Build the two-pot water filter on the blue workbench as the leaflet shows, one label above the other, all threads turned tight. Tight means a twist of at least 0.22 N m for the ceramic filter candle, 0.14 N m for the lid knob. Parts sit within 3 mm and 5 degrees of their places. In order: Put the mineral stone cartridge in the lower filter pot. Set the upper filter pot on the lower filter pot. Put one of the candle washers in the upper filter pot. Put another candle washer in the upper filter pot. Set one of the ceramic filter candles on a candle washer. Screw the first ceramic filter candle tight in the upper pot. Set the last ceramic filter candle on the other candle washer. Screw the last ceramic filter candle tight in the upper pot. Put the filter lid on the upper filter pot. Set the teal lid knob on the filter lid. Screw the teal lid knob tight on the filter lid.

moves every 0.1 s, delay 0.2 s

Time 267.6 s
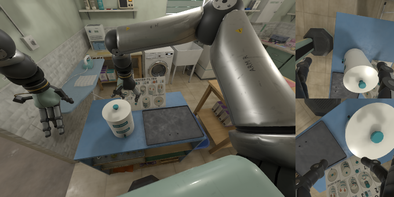C546 R474602349500600500405500533065t500458645i523598633m500540646r477602629e544511325 L407593317500600500478500598126t500575645i523397629m500426647r477397629e377506250 E484546

R502500498i500506494
hold
Ri500504496
R501499499i500504496
hold
Ri500504496
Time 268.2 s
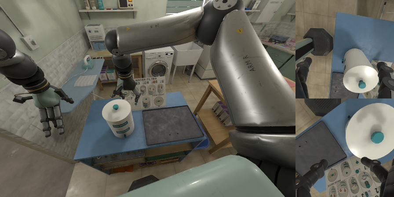C546 R474602349500600500405500533065t500458645i523599632m500540646r477602629e544511325 L407593317500600500478500598126t500575645i523397629m500426647r477397629e377506250 E484546

hold
hold
R502499499
Ri500504496
hold
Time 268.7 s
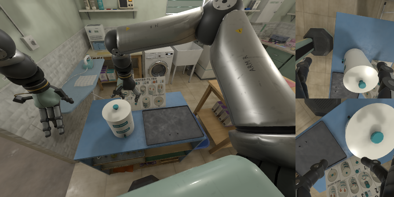C546 R474602349500600500405500533065t500458645i523598633m500540646r477602629e544511325 L407593317500600500478500598126t500575645i523397629m500426647r477397629e377506250 E484546

hold
hold
Ri500504496
hold
hold
hold
Ri500504496
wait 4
Ri500504496
hold
hold
hold
Ri500504497
hold
hold
Ri500504496
hold
Ri500504497
Ri500502498
Ri500503497
done
